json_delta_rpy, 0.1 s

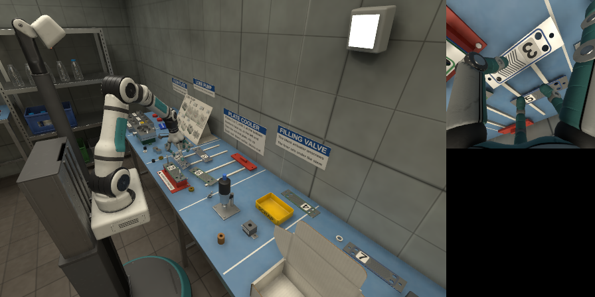R 444 372 81, 16 3 -99, 98 13 17, 73, tips 0 -45 147, 113 -37 129, 26 36 147, -26 36 146, -107 -35 134. Base. Camera 153 -788 786, 39 77 -51, 89 -46 0

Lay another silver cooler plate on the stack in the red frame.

{"arm": {"position": {"x": -2.1, "y": 0.1, "z": -8.7}, "rotation": {"roll": 0.5, "pitch": -2.5, "yaw": 0.0}}}
